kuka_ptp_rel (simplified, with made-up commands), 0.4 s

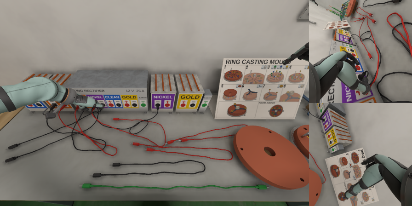R joints 112 111 -74 111 122 -86 28, 471 -409 343, 11 -27 -96, 93 36 0, 61, tips 13 -11 103, 13 89 104, 5 37 63. L joints 77 84 -74 100 127 -46 -55, 552 284 87, 34 9 -94, -15 99 4, 28, tips 13 -11 92, 13 -67 92, 5 -37 62. Torso joints 189. Base. Head 0 34. Camera 183 0 508, 70 0 -72, 0 -100 0

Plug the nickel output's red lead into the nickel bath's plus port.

R: PTP_REL {A1 -0.28, A2 -0.09, A3 -0.24, A4 0.11, A5 -0.35, A6 0.46, A7 -0.05}
R: GRIP(60.5)
L: PTP_REL {A1 7.82, A2 -1.86, A3 -9.77, A4 11.66, A5 -48.05, A6 4.83, A7 63.34}
L: GRIP(6.0)
L: SET_thumb({thumb_x 0.2, thumb_y -7.8, thumb_z -1.9})
L: SET_index({index_x 1.1, index_y 8.1, index_z -2.1})
SET_torso({t1 1.7})
